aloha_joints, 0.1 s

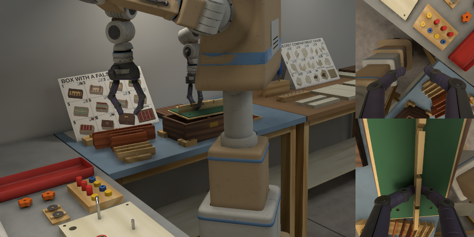R joints 82 60 -109 128 -66 -16 11, 253 -314 944, -1 10 -99, -79 60 7, 1, tips 0 -6 144, 0 12 147. L joints 114 36 -113 133 -71 8 7, 290 238 1075, 0 0 -100, 100 3 0, 34, tips 0 26 146, 0 -25 147. Torso joints 635. Base. Camera -277 1333 1381, 34 -90 -27, -94 -33 -7
[1.998, 0.621, -1.973, 2.330, -1.236, 0.146, 0.125, 0.27, 0.000, 0.026, 0.146, 0.000, -0.025, 0.147, 1.425, 1.051, -1.894, 2.227, -1.158, -0.280, 0.188, 0.01, 0.000, -0.006, 0.144, 0.000, 0.012, 0.147, 0.635, 0.000, 0.000, 0.000]

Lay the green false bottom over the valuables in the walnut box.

[1.998, 0.621, -1.972, 2.332, -1.236, 0.145, 0.127, 0.27, 0.000, 0.026, 0.147, 0.000, -0.025, 0.147, 1.416, 1.039, -1.884, 2.211, -1.137, -0.272, 0.180, 0.00, 0.000, 0.020, 0.127, 0.000, -0.030, 0.118, 0.635, 0.000, 0.000, 0.000]
